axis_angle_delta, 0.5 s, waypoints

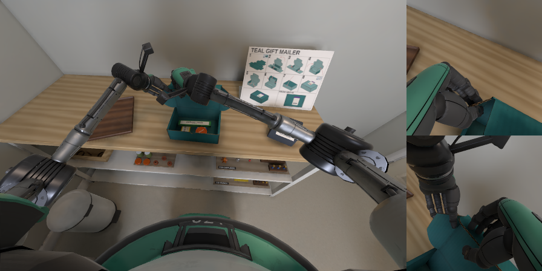R 555 119 240, 44 25 -86, 76 41 51, 28, tips 15 26 124, 22 69 125, 4 69 125, -13 67 121, -28 70 109. L 626 184 193, 31 -61 -73, -78 -61 18, 0, tips 14 -35 124, 19 -47 123, 5 -49 125, -13 -52 122, -26 -50 109. Base. Head 2 50. Camera 100 3 560, 60 3 -80, 4 -100 0

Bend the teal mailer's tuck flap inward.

right position: 0.3 0.0 0.2; rotation: -0.56 0.83 0.06 1.3; gripper: 2.5; thumb: 0.0 -0.1 -0.1; index: -0.1 -0.3 0.0; middle: 0.0 -0.4 0.0; ring: 0.0 -0.1 0.0; little: 0.0 0.0 0.0
left position: 0.2 0.1 -0.3; rotation: 0.11 0.85 0.51 0.7; thumb: 0.6 -3.2 -1.4; index: 0.0 1.0 -0.5; middle: 0.0 0.8 -0.4; ring: 0.0 0.3 -0.1; little: 0.1 0.2 -0.1
base: 0.0 0.0 0.0
